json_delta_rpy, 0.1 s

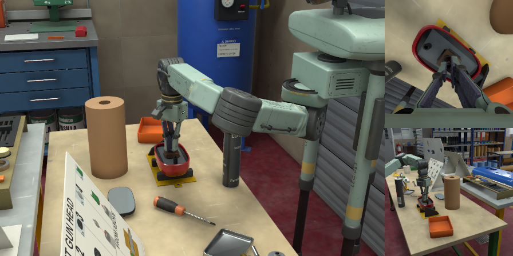R 582 -156 95, 0 0 -100, 62 -78 0, 7. Base. Camera 829 1077 690, -22 -89 -39, -97 24 1

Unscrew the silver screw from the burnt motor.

{"arm": {"position": {"x": 0.3, "y": 0.2, "z": 0.0}, "rotation": {"roll": 0.0, "pitch": 0.0, "yaw": -1.7}, "grip": 0.05}}
